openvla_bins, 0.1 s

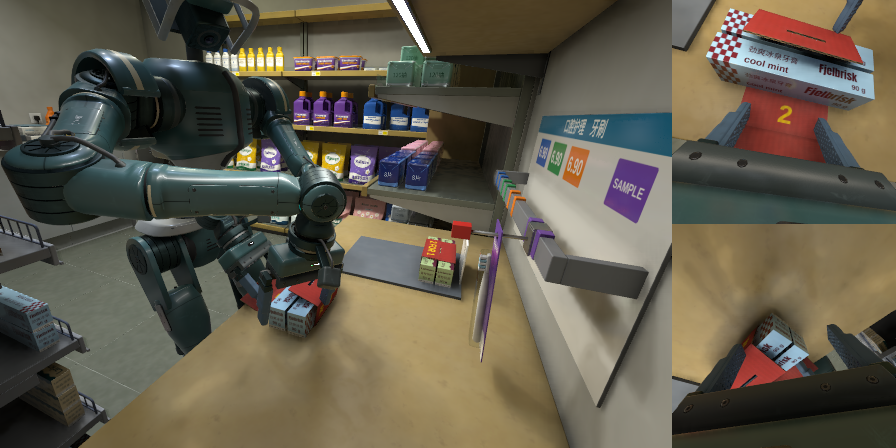R -67 138 512, -22 85 47, -81 11 -58, 108. L -127 137 641, 62 78 4, -34 31 -89, 84. Base. Camera 372, 4 -94 -34

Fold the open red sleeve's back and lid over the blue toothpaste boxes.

126 129 129 124 132 119 249 128 128 128 128 128 128 195 128 128 128
